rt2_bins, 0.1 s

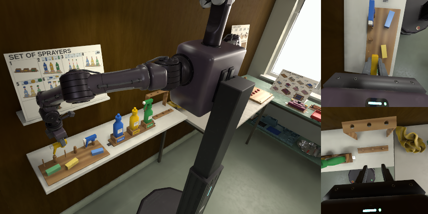R 412 -298 1053, 18 0 -98, -1 -100 0, 40. L 452 501 953, 9 -17 -98, -100 -1 -9, 17. Base. Camera -351 731 1691, 55 -65 -53, -70 -70 13

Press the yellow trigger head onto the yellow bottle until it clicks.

0 128 128 128 128 128 128 162 126 113 140 128 129 128 255 128 128 128
